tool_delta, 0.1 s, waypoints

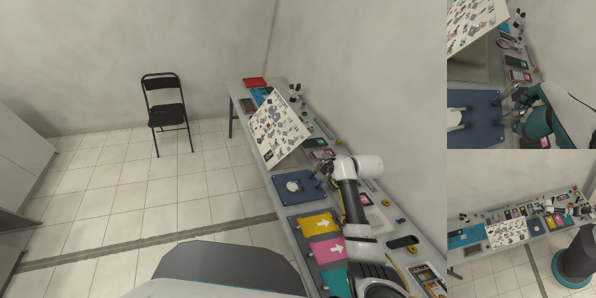R 475 616 389, 1 100 0, 43 0 90, 19, tips 17 28 124, 25 62 125, 6 63 125, -10 43 56, -22 42 51. Base. Camera 783, 0 76 65, 100 0 0

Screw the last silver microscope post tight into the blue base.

R500500500500501427499t500500500i499495499m500499500r501500500l500500500 B500500500
